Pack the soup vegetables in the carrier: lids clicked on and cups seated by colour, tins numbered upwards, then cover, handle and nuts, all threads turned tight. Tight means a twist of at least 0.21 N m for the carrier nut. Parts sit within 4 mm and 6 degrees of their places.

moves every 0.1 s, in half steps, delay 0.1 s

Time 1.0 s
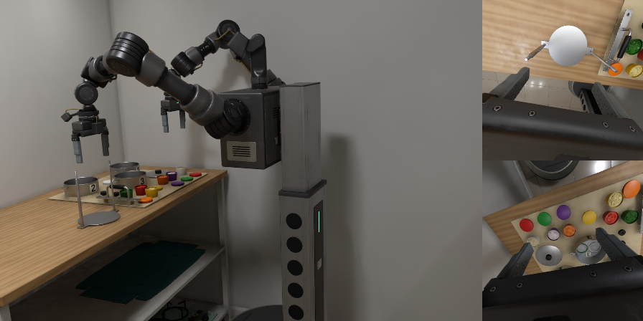C512 R428570737500600500454500411110e487473758 L373576630500600500547500589110e420493590

hold
B497500504
B490500515
B479499531
L506498492 B469499546
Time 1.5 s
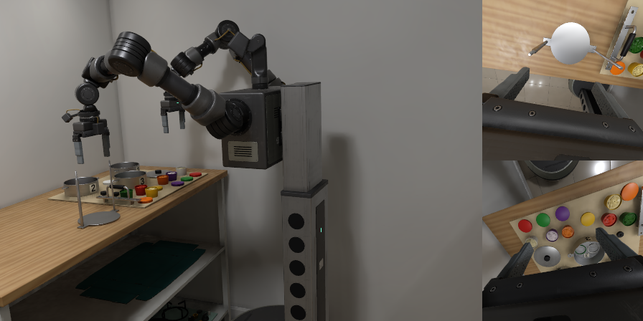C512 R428570734500600500456500410110e488473757 L376577626500600500544500590110e422493588

R508494490 B460498557
L508496492 B454497566
R504498499 B450497573
R504500499 B449497573
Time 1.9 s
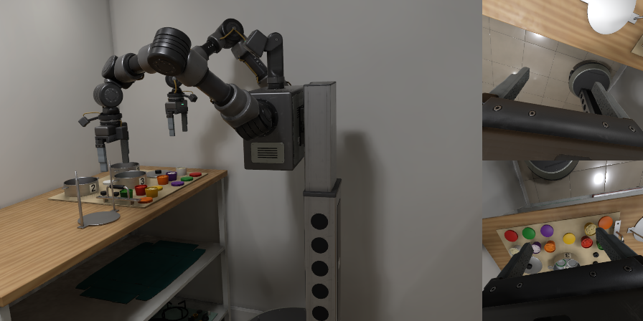C512 R437570707500600500473500404110e491473743 L406576591500600500528500596110e454493565

L501498504 B449497573
B452497569
B457497561
B464498550
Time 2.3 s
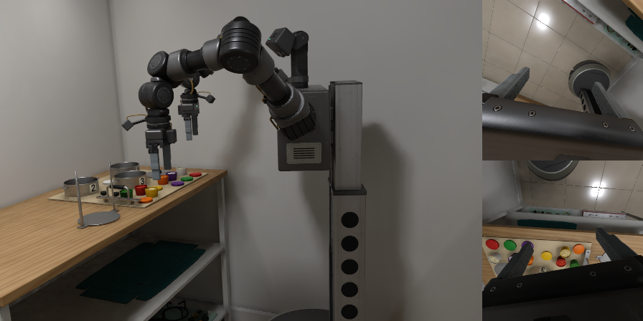C512 R454570680500600500493500400110e498473726 L447576560500600500507500600110e500493544

R495502505 B474499536
R492502508 L491502506 B484499522
B495499510
L491502504 B502500509
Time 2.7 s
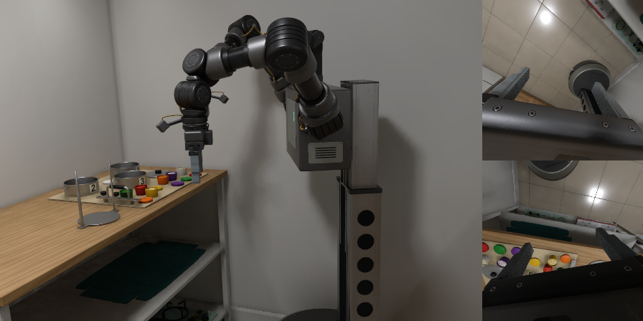C512 R464569669500600500503500400110e505473717 L469576549499600500497500600110e527493537

B507500518
B512500532
L505500495 B516500543
B519500554
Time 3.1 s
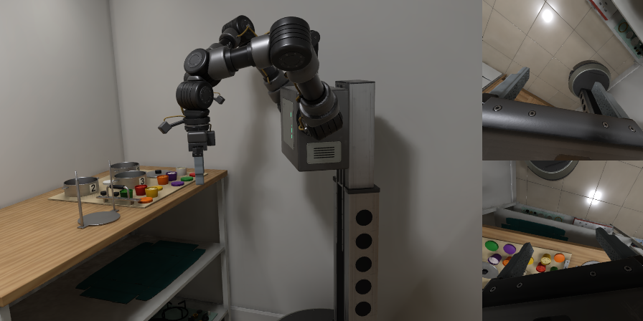C512 R460570662500600500509500400110e500473714 L471576543500600500492500600110e531493535

B522501563
R499500498 L500500500 B525501571
B527502577
B529502580
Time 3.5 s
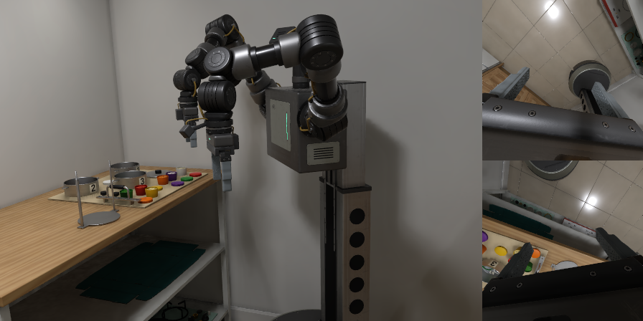C512 R454570640500600500527500404110e485473699 L488576525500600500473500596110e546493528

L504500499 B530502582
R502500499 B529502581
B529502581
B528502579
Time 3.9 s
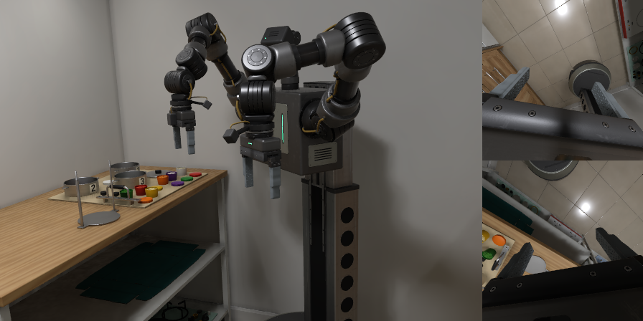C512 R453570610500600500548500413110e469473675 L512576506500600500452500588110e569493523

B526502572
L500500500 B524502567
B521501557
B517501547
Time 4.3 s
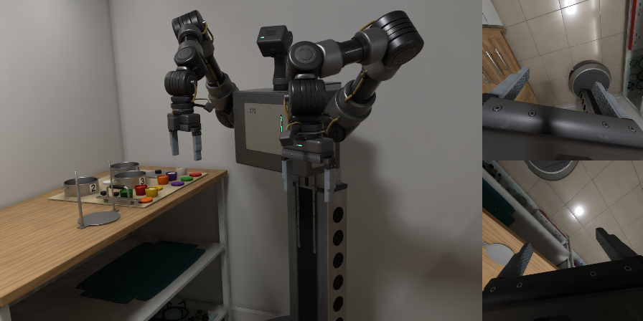C512 R457570584500600500565500424110e460473651 L537576495500600500435500576110e589493523

R499500504 L499498502 B513501535
B509501525
L497498503 B504501511
R497498503
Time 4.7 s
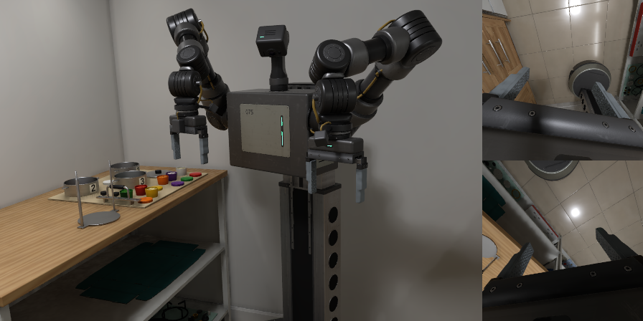C512 R461570573500600500572500431110e457473637 L549576491500600500428500569110e600493525

L497498503
hold
hold
hold
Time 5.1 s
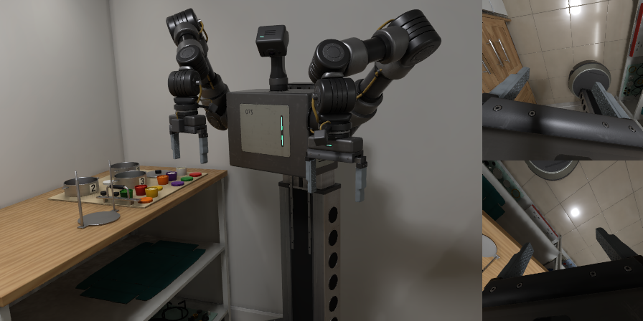C512 R461570574500600500572500431110e457473637 L548576492500600500428500569110e600493525

hold
hold
hold
B500500500
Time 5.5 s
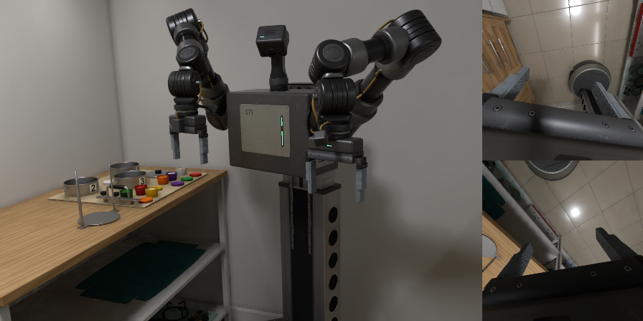C512 R461570574500600500572500431110e457473637 L548576492500600500428500569110e600493525

R501500502499502498500
R503500505501504496500
R504500509502508491500
R505498513503512487500
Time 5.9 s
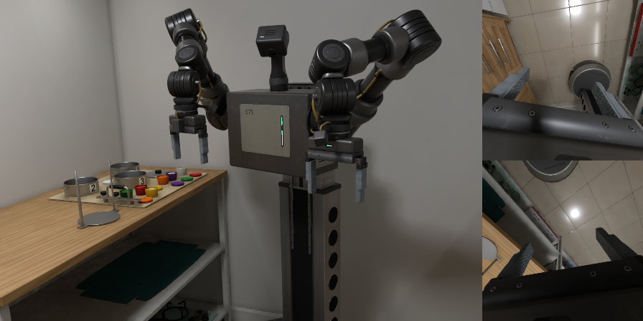C512 R461570574502600500571499429110e455473637 L548576492500600500428500569110e600493525

R507498519504516482500e450512513
R508496523505520480500e439516518
R509494527508524477500e427522523
R508492531509526473500e420526527
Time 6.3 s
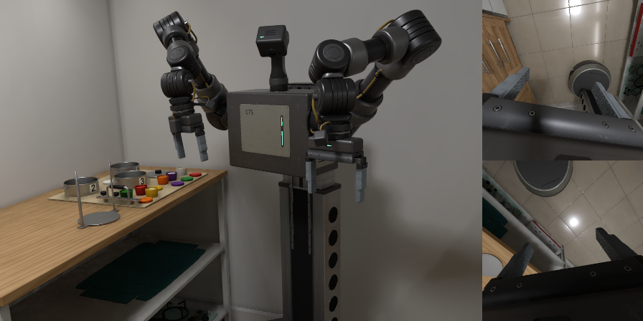C512 R463569578515599502561493421110e446475640 L548576492500600500428500569110e600493525

R507490535511528470500e414532535
R502486539512532468500e407540541
R498482542516536465500e403550548
R492478548518538464500e401558557
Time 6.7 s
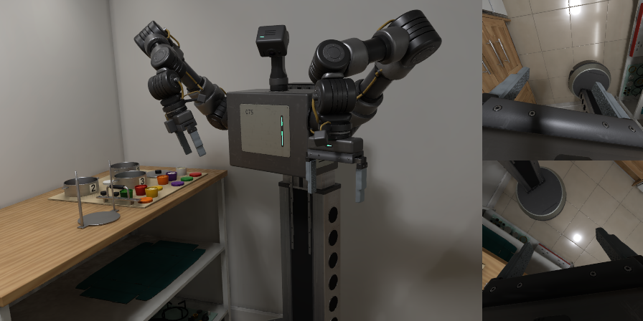C512 R464567585537593504540489409110e429481647 L548576492500600500428500569110e600493525

R486478551520538464500e403566565
R479478555523540463500e405576572
R472476559525540462500e413582579
R465478563528542464500e418590592
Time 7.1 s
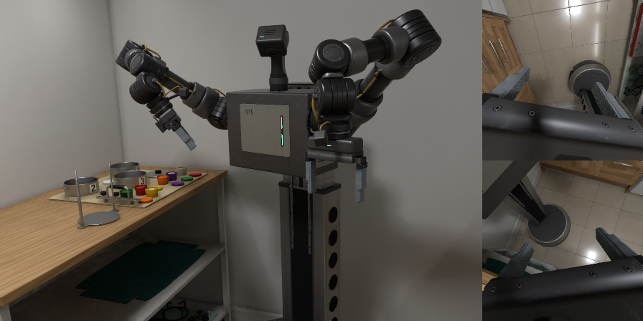C512 R461562596561579503510497401110e408494661 L548576492500600500428500569110e600493525

R458480569530542463500e431592599
R454484576532542465500e441596608
R450486579535542466500e455594613
R449490583537542466500e471592617
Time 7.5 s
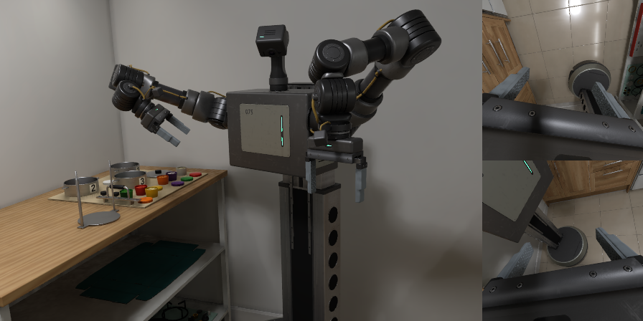C512 R452558611579561496481519404110e394513681 L548576492500600500428500569110e600493525

R450494587537542468500e486588621
R454498593538540470500e501582624
R458500594538538471500e513570623
R465502594539536473500e526560617
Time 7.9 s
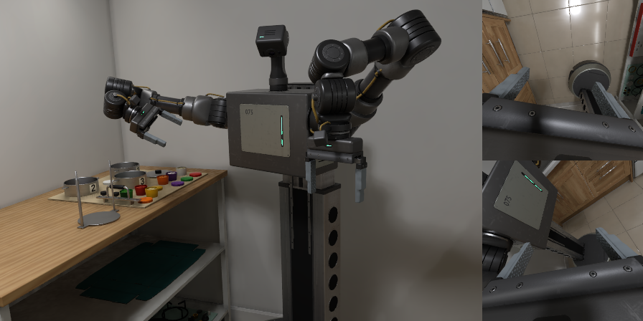C512 R442557629588544485462550422110e390532707 L548576492500600500428500569110e600493525

R470504592539536475500e538550614
R474504591540534477500e543540609
R482504589540532477500e550530603
R489504585538530480500
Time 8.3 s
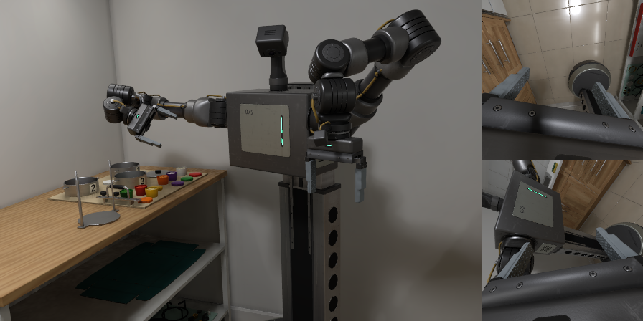C512 R435558649590534472456575451110e398543732 L548576492500600500428500569110e600493525

R494502578535528483500
R498500571533526483500
R502498564531524484500
R504498557528522487500e556494558
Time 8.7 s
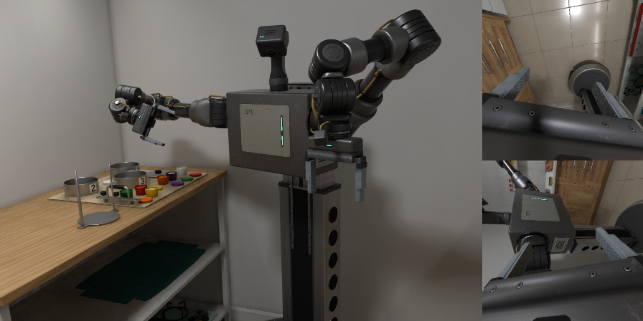C512 R434558665587531461460590481110e410546750 L548576492500600500428500569110e600493525

R506498548524518490500e549488545
R506498540522516490500e541488539
R506496531519512493500e530492527
R506498523513508495500e524492521
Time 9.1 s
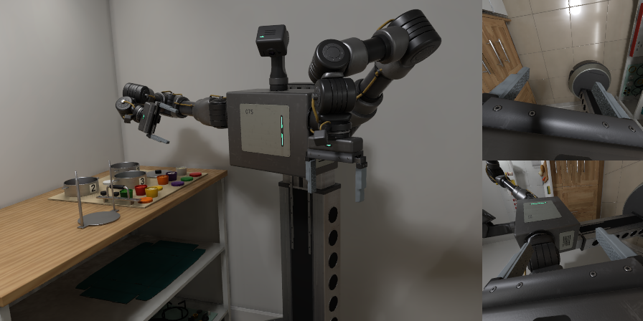C512 R435558675584531455466594502110e420545760 L548576492500600500428500569110e600493525

R504498515507506496500
hold
R501500502502500499500
R500500500
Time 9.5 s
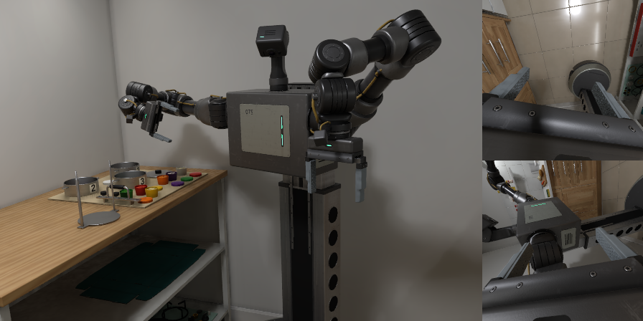C512 R436557678583531453469595508110e425544764 L548576492500600500428500569110e600493525

hold
hold
hold
R500504500504502499500
R498510499510508497500
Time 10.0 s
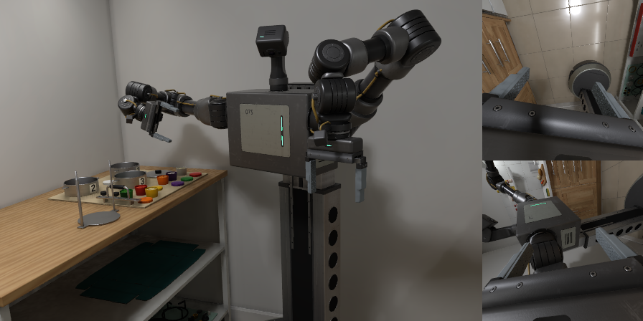C512 R436557678583531454469595508110e424544763 L548576492500600500428500569110e600493525

R494518500517514495500
R490526501524520496500e518486514
R488536501531524494500e520476513
R486542504539530490500e525472516
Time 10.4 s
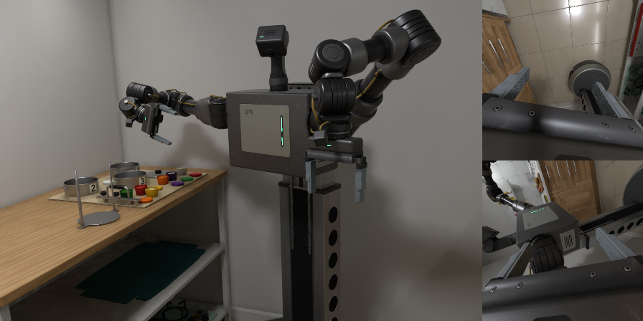C512 R435561677580535450473594522110e426543765 L548576492500600500428500569110e600493525

R483548505546538488500e529468515
R478554510553544488500e533458514
R475558517557548487500e533454514
R473558522559552487500e531448506
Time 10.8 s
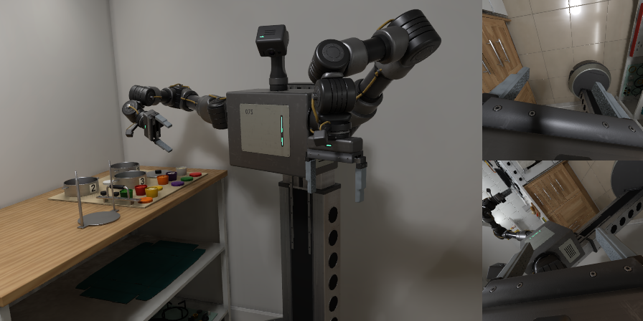C512 R431571679569546444490582556110e432536768 L548576492500600500428500569110e600493525

R470558527560556486500e530436503
R469558533564560485500e528426495
R467556540565564487500e526418487
R464550545564566492500e521418478
